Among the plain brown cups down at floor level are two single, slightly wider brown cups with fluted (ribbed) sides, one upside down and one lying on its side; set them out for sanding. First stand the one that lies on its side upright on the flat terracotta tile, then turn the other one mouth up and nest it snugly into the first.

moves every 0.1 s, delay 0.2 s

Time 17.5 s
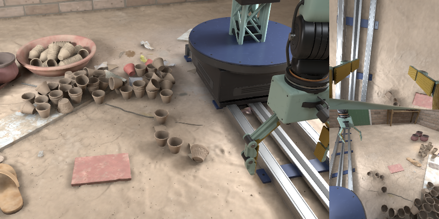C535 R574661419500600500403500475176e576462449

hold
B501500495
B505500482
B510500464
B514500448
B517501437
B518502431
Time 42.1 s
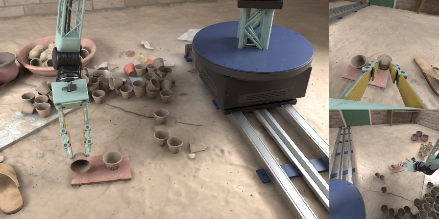C535 R427710487519564426403500475042e448545560

R500506501
R501505501
R501503500500500500510
R500502500501500500505
hold
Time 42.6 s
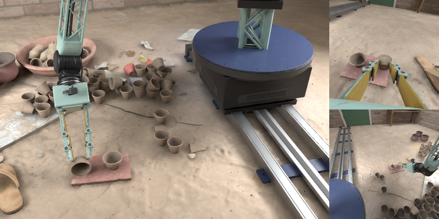C535 R427713487519564425403500475042e450549561

hold
hold
hold
hold
hold
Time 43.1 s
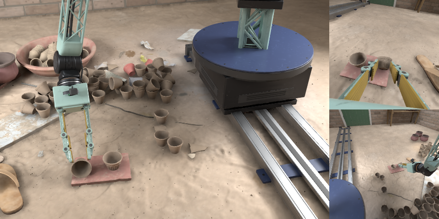C535 R427714487519564426403500475047e450549560

R500498500500500500540
R500495500500500499540
R500491499501500499540
R501489498503499498540
R501490496508498497530
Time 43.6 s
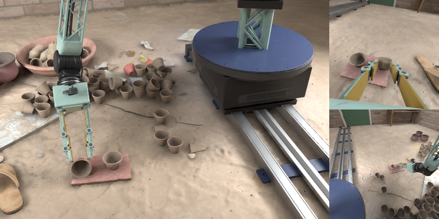C535 R427713487519564426403500475048e450548560

R501494494513497497500
R502498492517496498500
R503500491520495498500
R503501490522495499500
R502501490522496501500
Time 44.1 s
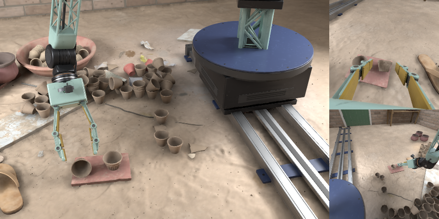C535 R427709484523574437404507474090e447536551

R502501490522496503500
R503501490522497504500
R502501489522497505500
R502501490521498506500
R502501491520498508500
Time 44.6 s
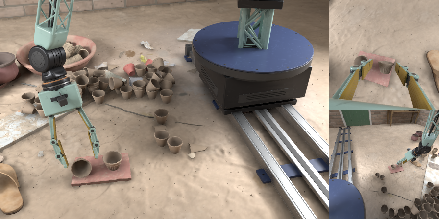C535 R429710480525591467405515472090e451525529

R502501490519498509500
R501501490519498510500
R501501490518499510500
R502501491518499512500
R501500491517499513500
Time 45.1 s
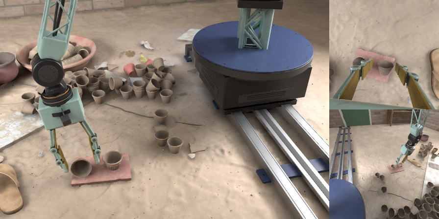C535 R430711475514599497404513474090e462522509

R501501491514500512500
R500500493510500510500
R500501497507500507500
hold
hold
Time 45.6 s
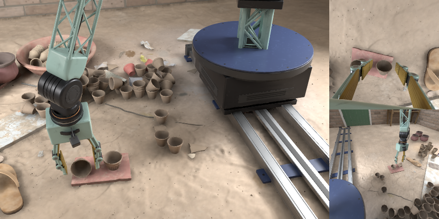C535 R431711471497598520403502476090e476526494

hold
hold
R500503500500499500500
R500507500
R499511501500499500500
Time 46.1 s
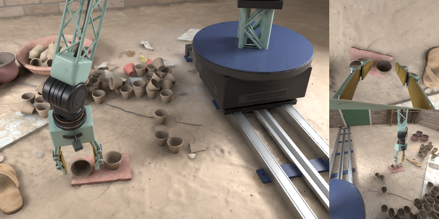C535 R431711471494597523403500476090e478527492

R499513501
R500512501
R500508500
R499503500
hold
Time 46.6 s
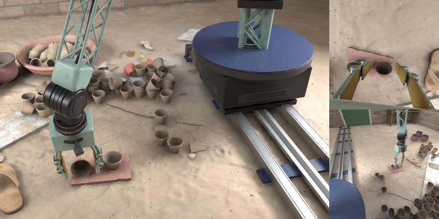C535 R431716471494597524403500475090e480534494

hold
R500500500500499500472
hold
hold
hold
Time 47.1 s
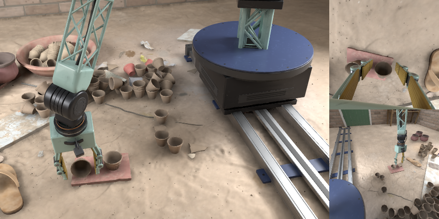C535 R430717471494597523403500474090e480535494

hold
hold
hold
R500501500500500500495
hold
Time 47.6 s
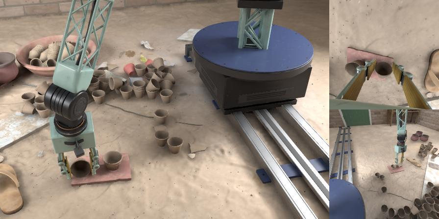C535 R430717471494597523403500474065e480535494

hold
hold
hold
R501495501
R502487502500500499500
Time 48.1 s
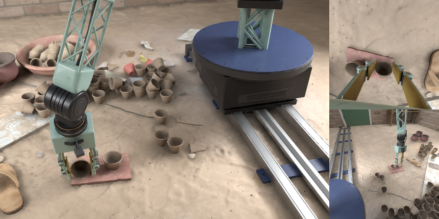C535 R430717471494597524403500474064e481535494

R504474504501500497500
R507465506501500494500
R509462508499499490500
R511466509496498486500
R511477510493497484500
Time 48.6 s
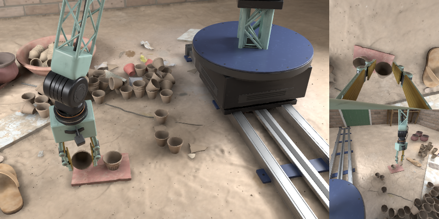C535 R432708472495597523404501473064e477522492

R511487509490497483500
R510495508487498484500
R510498507485498485500
R509498507483498486500
R509498507482498487500
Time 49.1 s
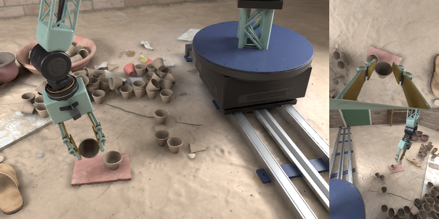C535 R439698477518598508408520466064e465509500

R509498507481499488500
R509499507481499489500
R509499507480500490500
R510498506480500492500
R509498506479501493500
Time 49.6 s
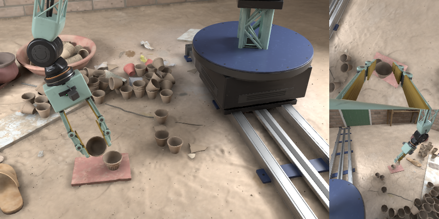C535 R443697480535593485414525456064e453510517

R509498507479501494500
R509499507479502495500
R509500507478503496500
R508502506478503497500
R509503506479504498500
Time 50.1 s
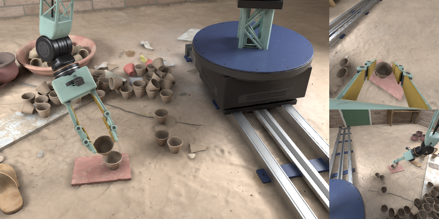C535 R449696484544577454416517449064e446518536

R508505506480504499500
R507506506482505501500
R505505504486504501500
R502503503491503501500
hold
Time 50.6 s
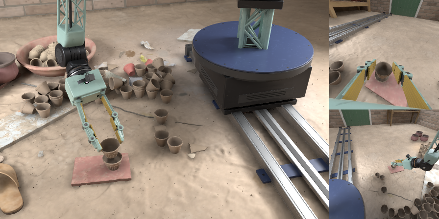C535 R453699487542558430413503450064e445534553

hold
hold
R501504499
R502509499
R502515499
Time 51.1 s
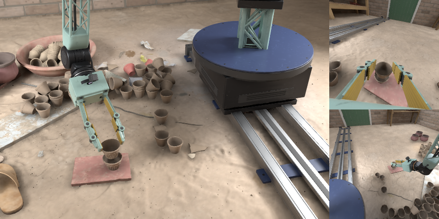C535 R453699487541554426413499451064e446539557

R501518499
R500517500
R501515500
R500511500
R500510500500501501500
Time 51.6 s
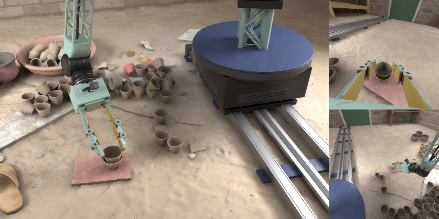C535 R454706487542554427413500450064e450547558

R499507500
R499504500
R500504500
hold
hold
R500500500500500500500
